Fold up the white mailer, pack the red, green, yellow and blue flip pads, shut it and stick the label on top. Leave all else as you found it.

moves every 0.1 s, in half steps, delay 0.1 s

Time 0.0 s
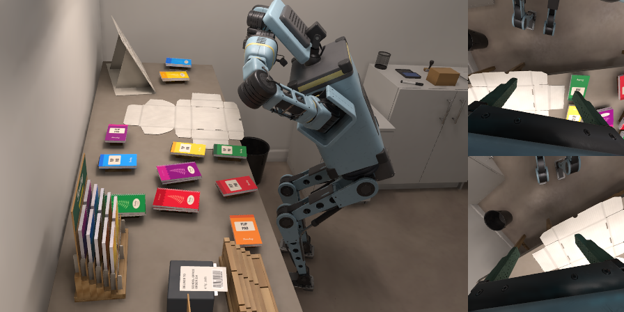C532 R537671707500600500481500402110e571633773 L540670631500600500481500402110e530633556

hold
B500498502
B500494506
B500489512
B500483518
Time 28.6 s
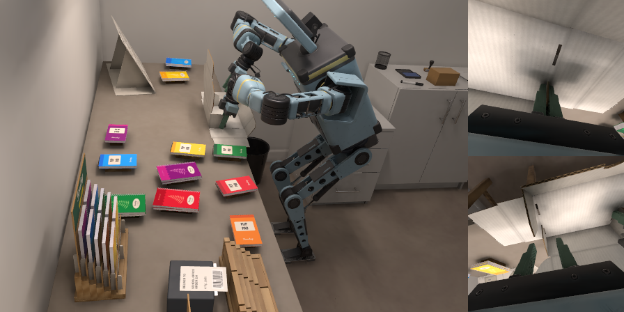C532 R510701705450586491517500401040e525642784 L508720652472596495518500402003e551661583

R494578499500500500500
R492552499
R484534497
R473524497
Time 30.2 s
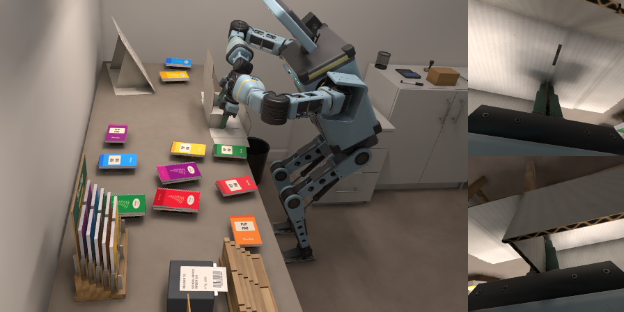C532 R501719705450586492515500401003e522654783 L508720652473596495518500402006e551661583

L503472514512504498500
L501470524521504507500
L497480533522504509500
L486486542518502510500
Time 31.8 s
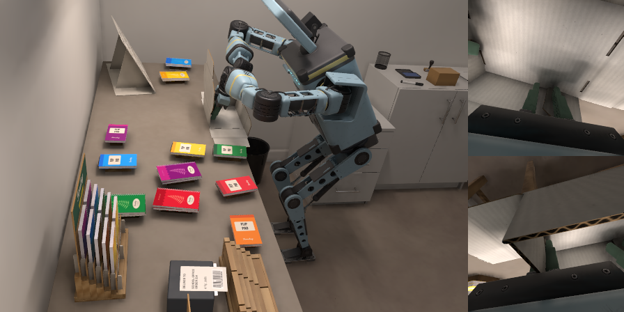C532 R501719705450586492516500401003e522654783 L499715668470595508515513402026e546662592

L556434491496500470500e504458500
L578420486492500462500
L592420479491500466500
L604442471490500472500
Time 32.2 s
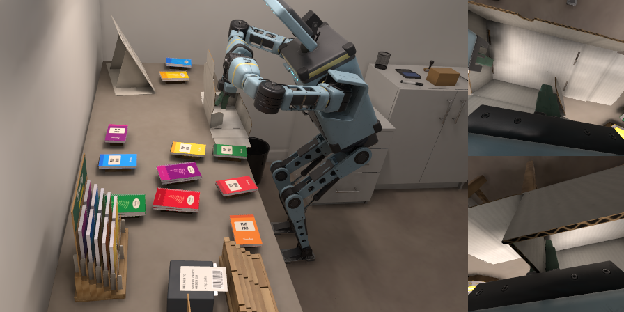C532 R501719705450586491516500401003e522653783 L515700665493600503517504401000e547653591

L612466463494500484500
L618490457499500493500e543488440
L618514457
L608536461
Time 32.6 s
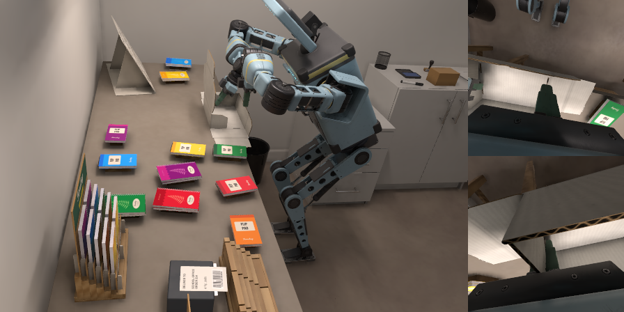C532 R501719704450586491516499401003e522654783 L536696657499600500517501401000e552650584

L577566472498500504500
L547590481497500507500
L520584489498500506500
L499562491499500506500e504532491
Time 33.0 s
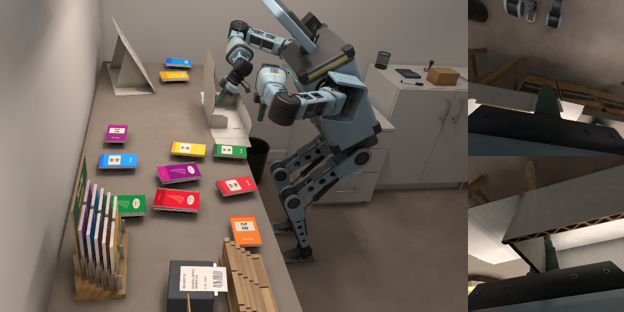C532 R501719704450586491516499401003e522654784 L550712652495600499517500401000e558659575

L471536481498500514500e511512490
L445516470498500519500
L439506465503500519500
L440502468508502512500
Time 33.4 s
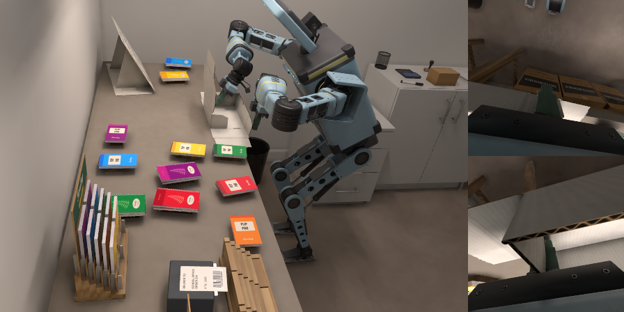C532 R501719704450586491517499401003e522654784 L543717647485599499517501401000e560661572

L437500479515502504500
L431498492520502498500
L435496509522502490500
L441492527518502484500
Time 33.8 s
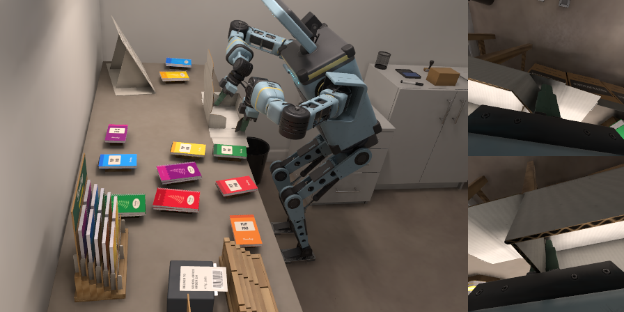C532 R501719705450586492515500401003e522654783 L528717645485598513515515402000e566665566

L451488544508502482500e451494544
L464486554499500482500e439482561
L479490559488500488500
L494498560481500494500
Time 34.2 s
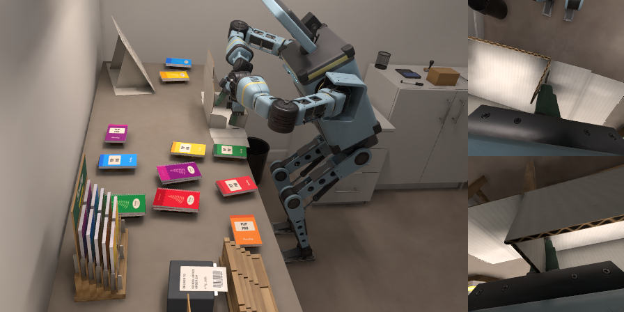C532 R501719705450586492516500401003e522654783 L520714654497599515517515403000e558663574

L508506558480500496500
L519508552482500497500
L528506540
L530506530
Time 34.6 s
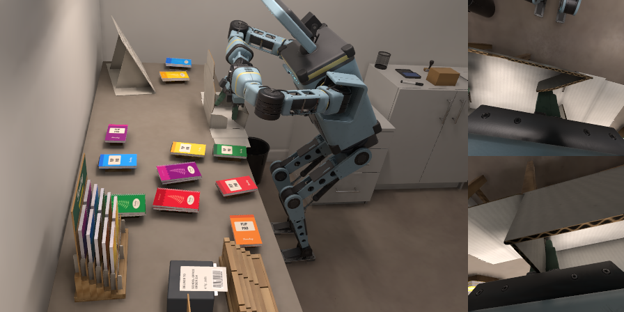C532 R501719705450586491516500401003e522654783 L523715666500600500517500401000e547660590

L520504515500500500500
L507502505
hold
hold
L490482493
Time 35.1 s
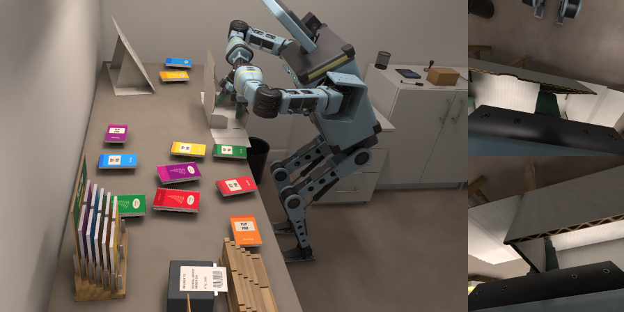C532 R501719704450586491517500401003e522654784 L527716669500600500517500401000e545660593

L480460485e507472494
L474430474
L475414461504500502500
L492428442508500506500
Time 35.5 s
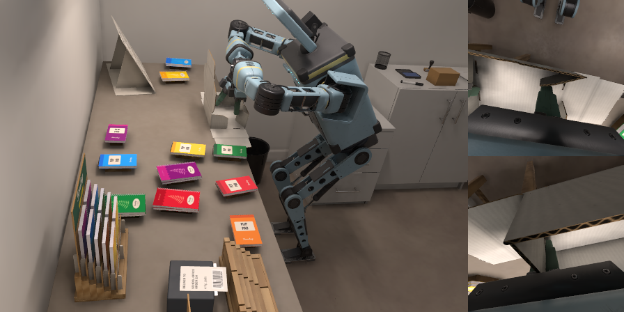C532 R501719704450586491517500401003e522654783 L524707666500600500516500401000e547655591

L512454422515500511500
L528480403522498516500
L538498392524500519500
L541506389526500520500
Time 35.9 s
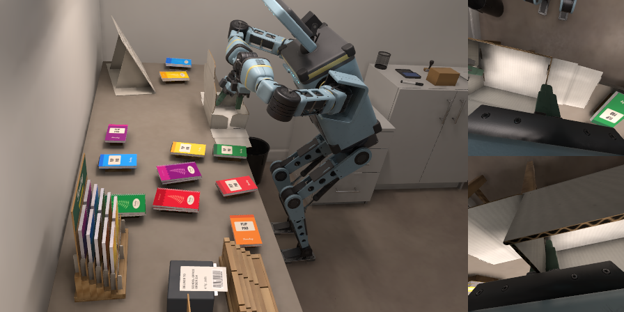C532 R501719704450586491517499401003e522654784 L526696647490599513516515402000e567656566

L541510389526500520500
L541520394526500520500
L544534403526500520500
L544554417528500521500
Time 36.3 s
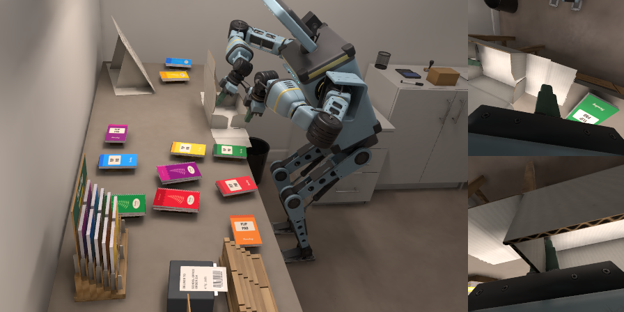C532 R501719704450586491517499401003e522654784 L534698626477592530512534407000e595663551

L543566429526498520500
L534558445520498515500e626502506
L522542464514500513500e579502508
L510522482
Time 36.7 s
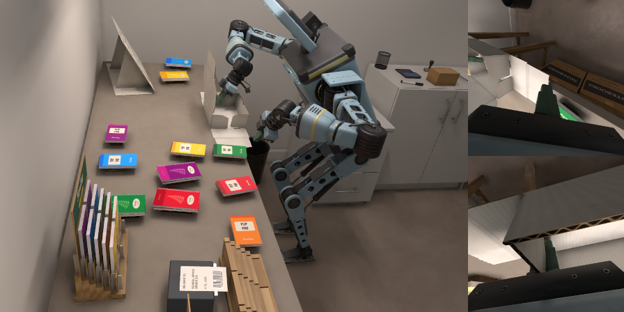C532 R501719704450586491517499401003e522654784 L543712610464580548506553416000e634666549

L502506494
hold
hold
hold
hold
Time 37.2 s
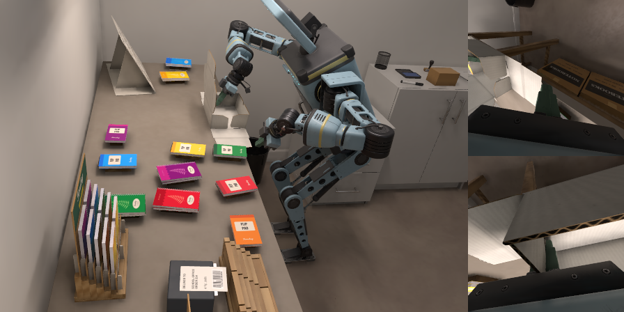C532 R501719704450586491517499401003e522654784 L544713609462579549505555416000e635666549

hold
L498502499
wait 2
L497500501
hold
L494516508
L485544524
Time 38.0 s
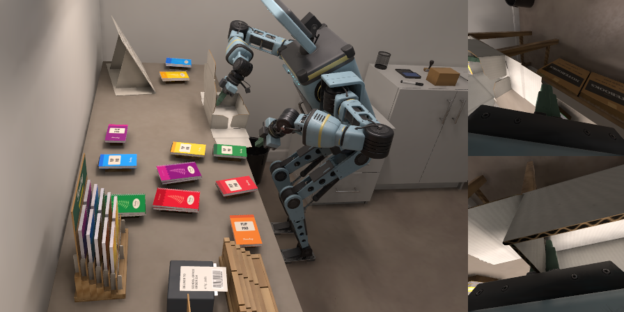C532 R501719704450586491517500401003e522654784 L544714609462579549505555416000e634666549

L480566537
L478572541
L480530537
L482456536
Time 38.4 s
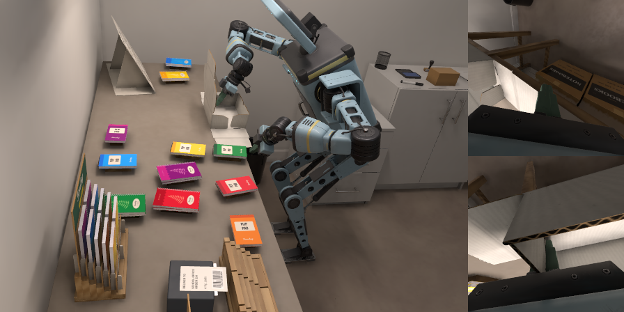C532 R501719704450586491517500401003e522654784 L540726617463579549505555417000e625669548

L479406543498498499500
L471396562494496499500e424486500
L466412564487494499500
L466430559483494499500
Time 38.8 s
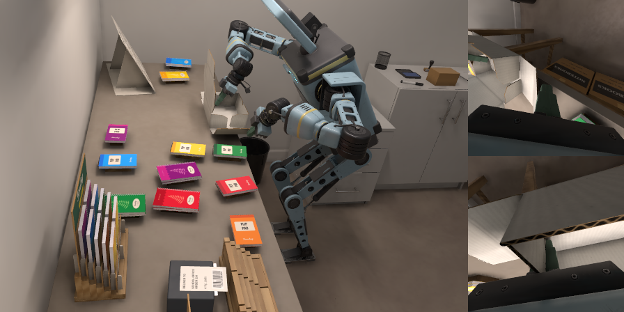C532 R501719705450586492516500401003e522654783 L535708626461581545508551415000e615668548

L467446557484496497500
L465450561484498497500
L463460560478496499516
Re498508499 L463474556474494500500e383456559
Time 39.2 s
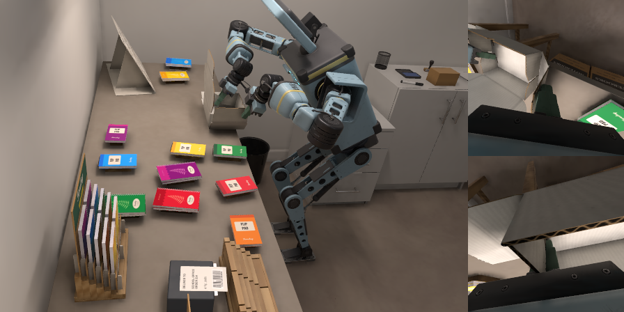C532 R501719705450586492515500401003e522654783 L528696640462587530512537408000e584661555

L464486554470494500536e388454569
L463490550468494499500e397456578
L462498543468494504527e412458582
L461508531467492510500
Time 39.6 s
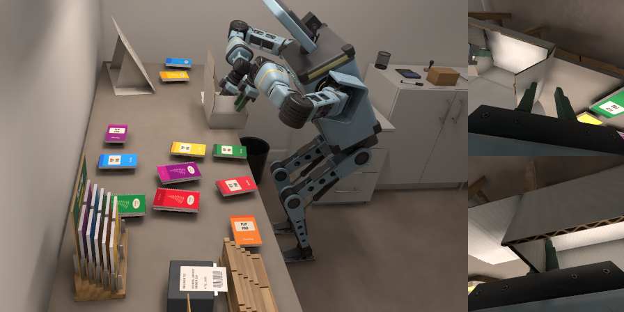C532 R501719705450586492516500401003e522654783 L522693650461591511515518403042e567653567

L461516520472494514523
L463524510478496515500
L465530505486496513500
L467534505493498512500
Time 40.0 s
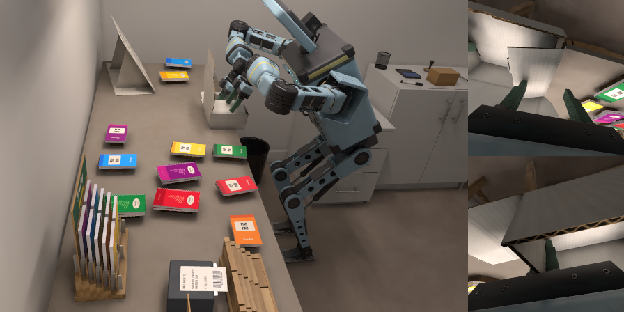C532 R501719705450586492516500401003e522654783 L513698654451587491519501402072e554649582

L470538504497500507496
L473542502
L480538500
hold
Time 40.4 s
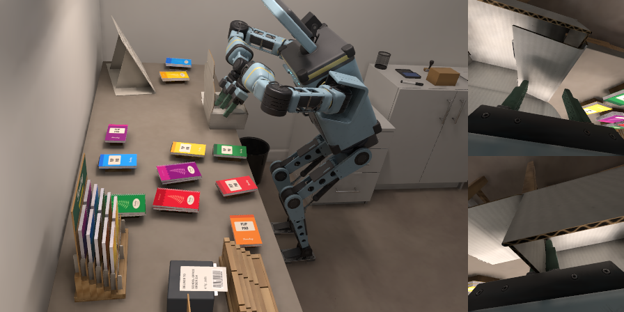C532 R501719705450586492516500401003e522654783 L508705655448585490519500402068e551654584

hold
L499504497
hold
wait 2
L499520497500500500482
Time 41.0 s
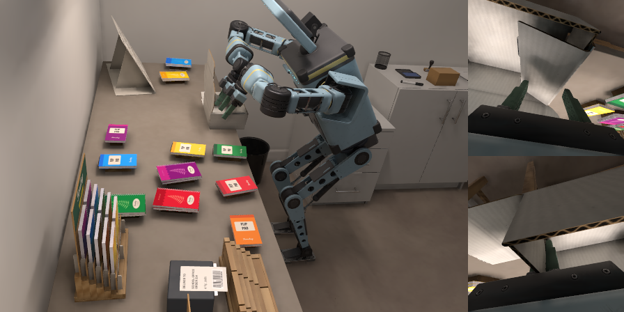C532 R501719705451587492516500401003e522654783 L508706655448585490519500402068e551654584

L500538496500500500470e499516497
Re502502496 L502546490e502516496
L503540484498500499460
L504532480499500497490
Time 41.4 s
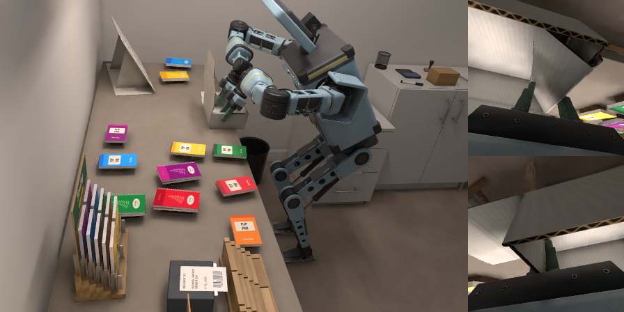C532 R501719705451587492516500401003e522653783 L508711654447584490519501402037e551657583

L504526480499498497490
L505520483497498497490
L503514484496498494469
hold
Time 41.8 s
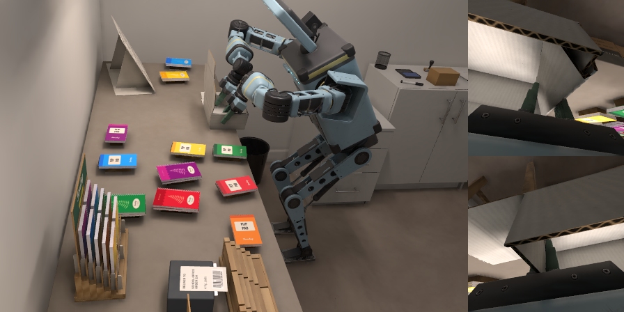C532 R501719705451587492516500401003e522653783 L508713653446584492518502402027e553658581

hold
hold
hold
L501506494
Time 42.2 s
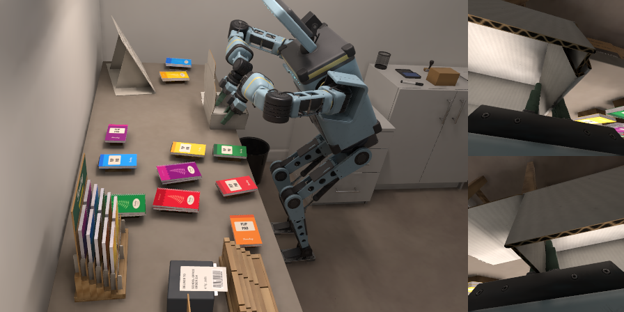C532 R501719705451587492516500401003e522654783 L508713652448585492518502402020e553658581

hold
hold
hold
hold
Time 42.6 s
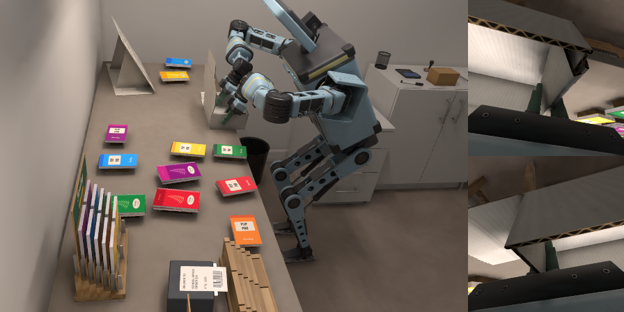C532 R501719705451587492516500401003e522654783 L508714651448585491518501402016e553658581

L499502497
L499500497
hold
hold
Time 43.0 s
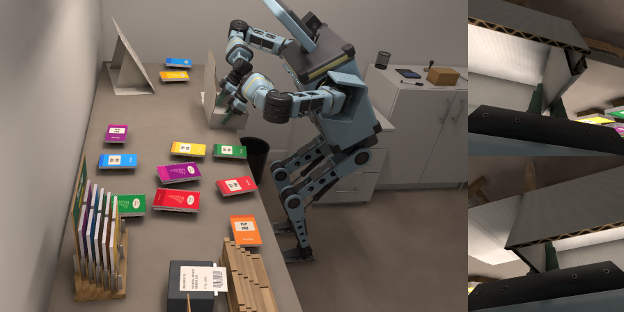C532 R501719704451587492516500401003e522654783 L509714651448585491519501402013e553658581

hold
hold
hold
hold
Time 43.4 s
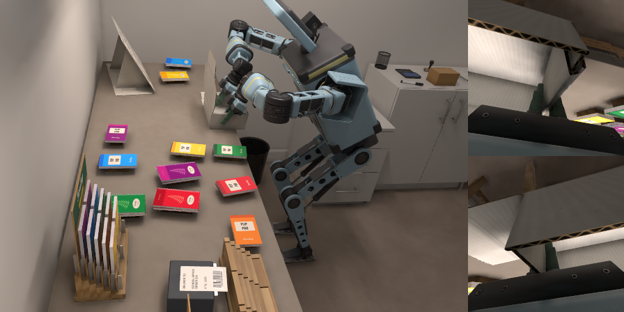C532 R501719705451587492516500401003e522654783 L509713651448585491519501402010e553658581

L499504502498498499511
L499506502
hold
L499504497
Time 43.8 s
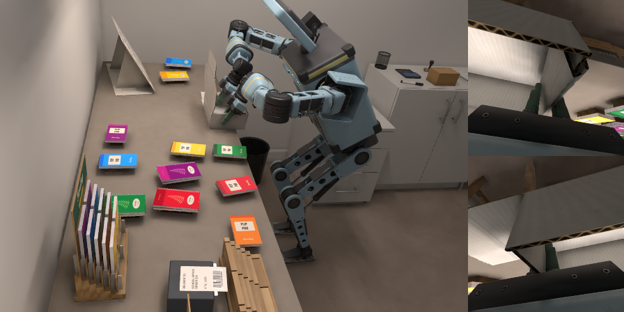C532 R501719705450586492516500401003e522654783 L508714651448585490519500402020e553658581

hold
L501502498500500500480
hold
hold
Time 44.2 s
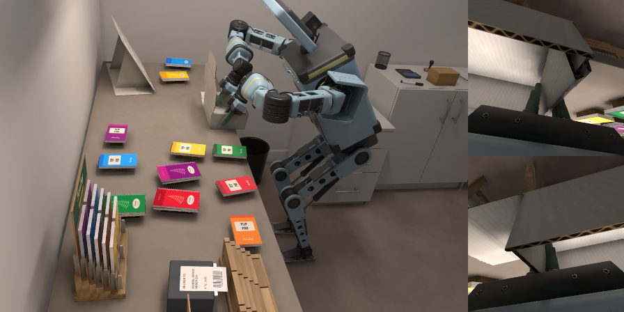C532 R501719704450586492516500401003e522654783 L509714651448585490519500402011e553659581

hold
hold
hold
L498498504
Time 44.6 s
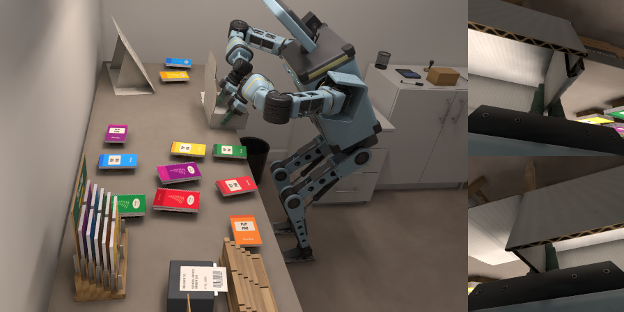C532 R501719704450586491516500401003e522654783 L509714651448585490519500402009e553659580

hold
hold
hold
R500510500501500503507 L498516504500498500507
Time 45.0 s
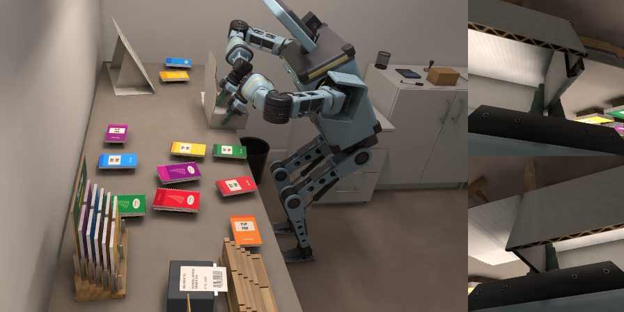C532 R501719704450586491516499401003e522654783 L509714651448585490519500402009e553659581

L498532504
R500510500 L499540502
L499540502498498499507
L499536502
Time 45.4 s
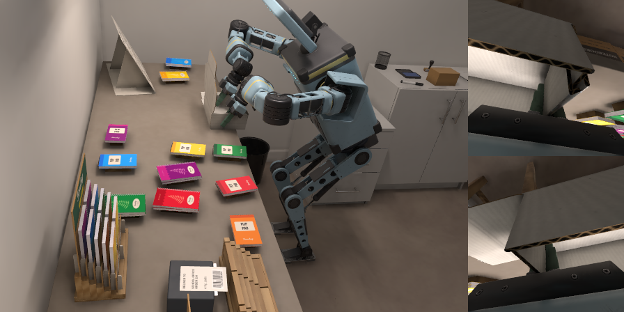C532 R501720704451587492516500401003e522654783 L509717651447584491519501402010e553661581

R500508500500500504523 L499536502
R504500500 L497534501
R510488502
R511468505499500502500
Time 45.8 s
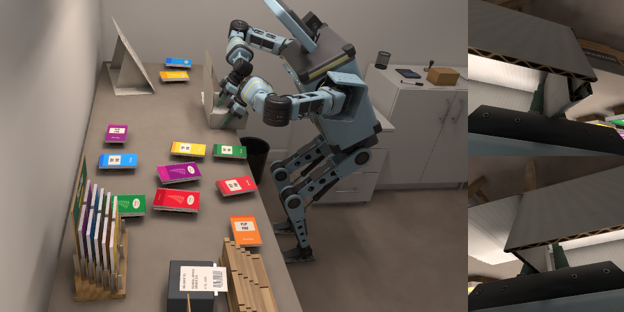C532 R501719704450586492516500401026e522653783 L509718651450586491519501402010e553662581

R510446507498500499500
R516422513492498488500 L496530500498500506500
R523404527486494477497
R524416556481492468500
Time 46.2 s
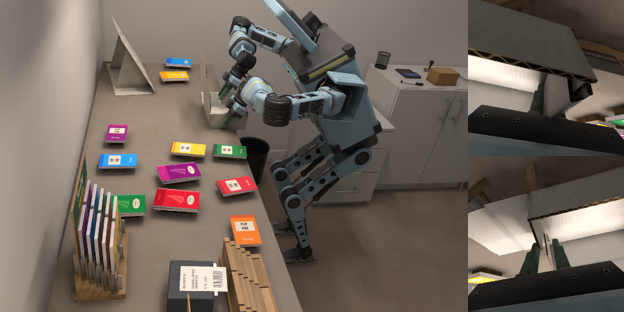C532 R506705707455588488517495402026e527646792 L509718651450586491519501402010e553662581

R524446582476492464497 L496528500
R520478606475492467500 L496522500
R518502621474494474497e614552630 L496514500e494500508
R520524622476494481500e628556614 L496512500
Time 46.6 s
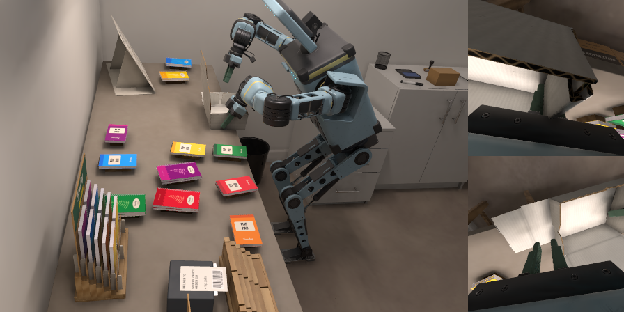C532 R510695722475593472520477405020e540651812 L509718651450586491519501402010e553662581

R520540615474496489497e635560595
R519560602470498498500
R519572589468498504497
R515562565473500506500
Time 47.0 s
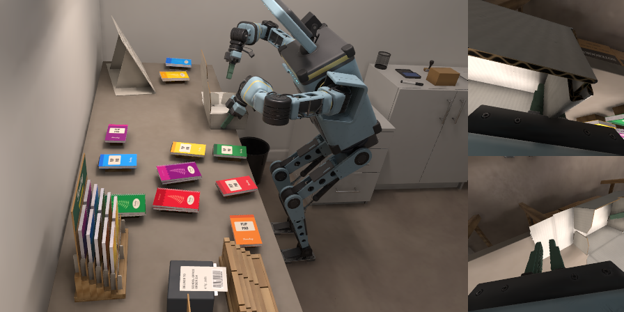C532 R515704747484587453520456412014e570663833 L509718651450586491519501402010e553661581

R510544543482500506497
R504524521492500503500
R499510508499500502497
hold
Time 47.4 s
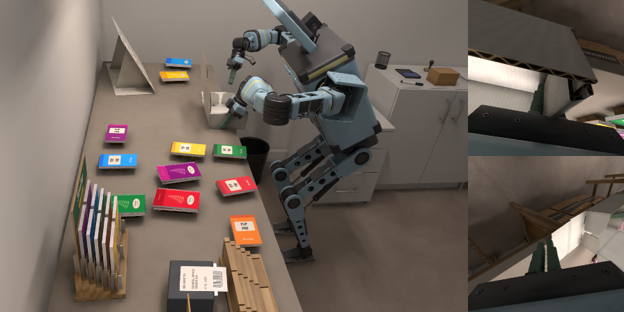C532 R518713757481578441522445420006e588668838 L509718651450586491519501402010e553661581

hold
hold
hold
R500500500
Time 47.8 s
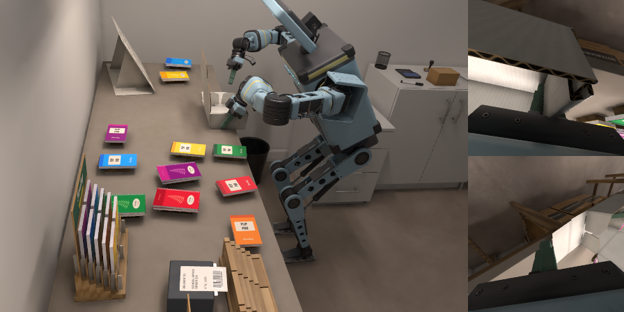C532 R518714757480579441523445419000e588668838 L509718651450586491519501402010e553661581

R501498498
hold
hold
hold
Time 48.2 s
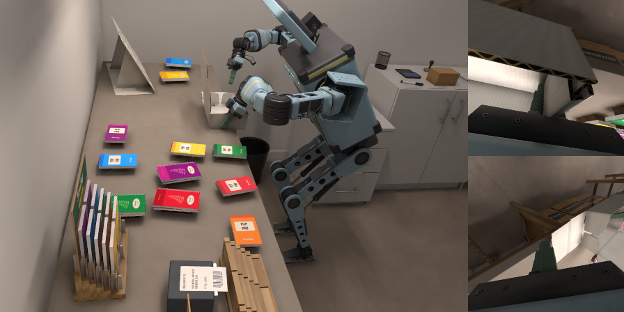C532 R518713757480579441523445419000e588668838 L509718651450586491519501402010e553661581

L496526500
L496538500
L496540500
hold
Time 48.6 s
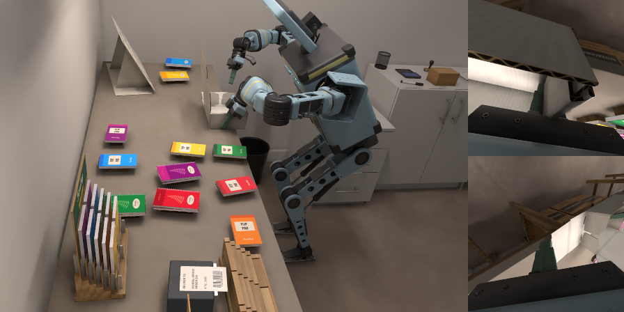C532 R519713757480579441523445419000e588667838 L509718651450586491519501402011e553661581

hold
hold
hold
hold
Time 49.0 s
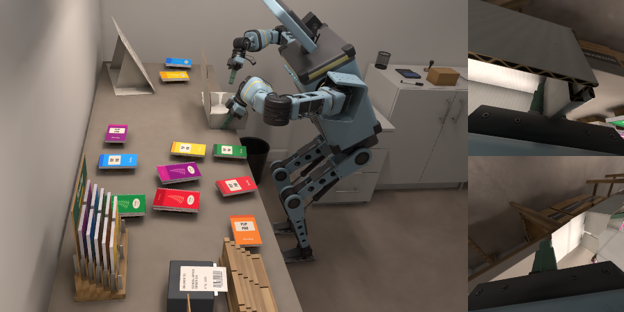C532 R519713757480579441523445419000e588668838 L509719651451586491519501402010e553661581

L496538500497500507509
L496540500
hold
hold
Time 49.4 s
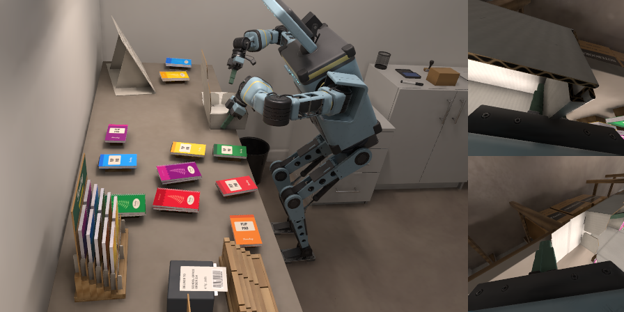C532 R519713757480579441523445419000e588668838 L509719651451587491519501402011e553661581

hold
L494524499495500507507
L494510499
L494508499
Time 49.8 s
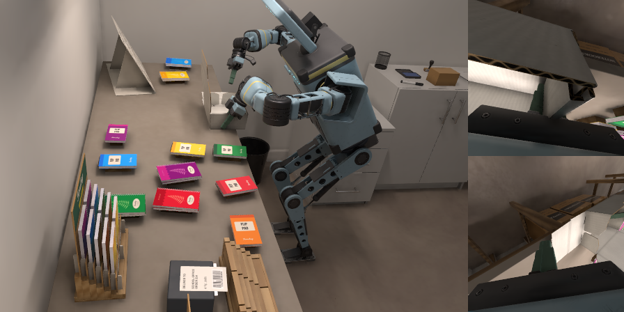C532 R518713757480579441523445419000e588668838 L509719651451587491519500402011e553661581

hold
L496510500
hold
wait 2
R495532481 L496510498498500506490
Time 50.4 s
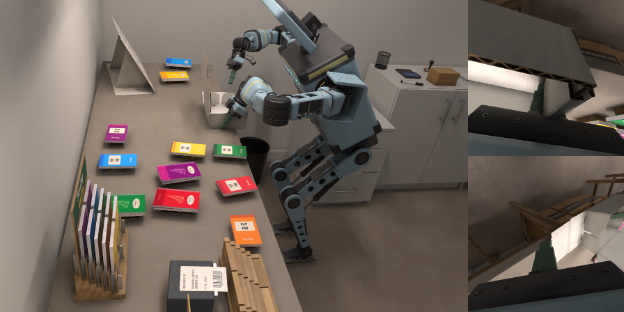C532 R518713757480579441523445419000e588668838 L509718651450586491519500402010e553661581

R492562464
R491574455
R493560456
R496494459498500499500
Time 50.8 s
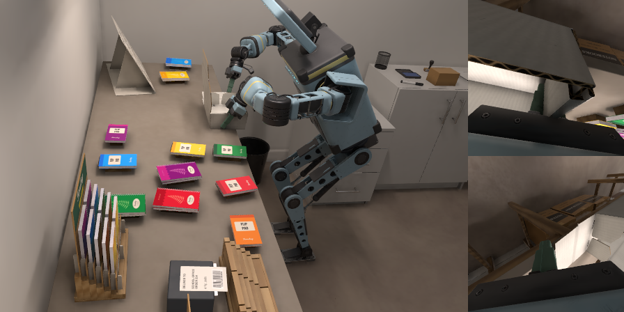C532 R517725750481579441523445419000e581668837 L509718651450586491519500402009e553661581

R498426460500500500500
R496396448506502501500
R494402432510504502500e425470472
R491422431514504504500e414460461 Le496502505
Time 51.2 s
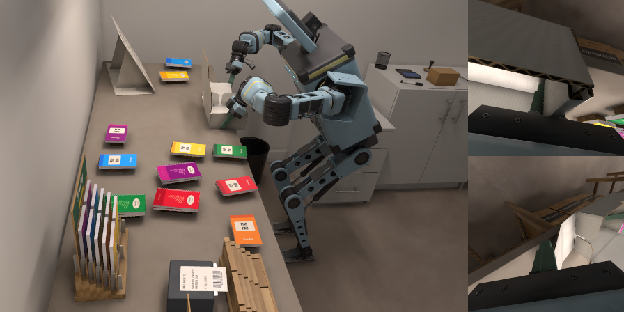C532 R516708738479581445521448417000e568665833 L509718651449586490519500402009e553661581

R492440433517504505500 L497512501498500504500
R491450435518504503500
R490456433517502505516
R486472431521504507500
